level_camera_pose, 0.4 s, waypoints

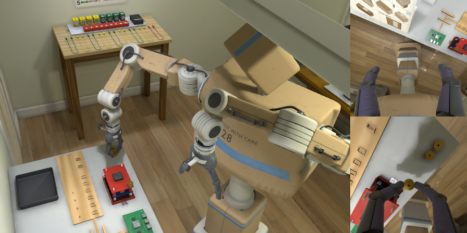R -219 1189 1200, 1 100 0, 54 0 84, 19, tips 0 -17 146, 0 19 146. L 121 862 752, 0 100 0, -75 0 67, 126, tips 0 75 146, 0 -74 147. Base. Camera 2095, 3 62 78, 100 -5 0
R445797550501600500554500584019t500500500i500500500 L530715438500600500425500567126t500500500i500500500 B500500500

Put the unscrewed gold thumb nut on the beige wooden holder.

R444810562500600500589500545005t500511496i500485494
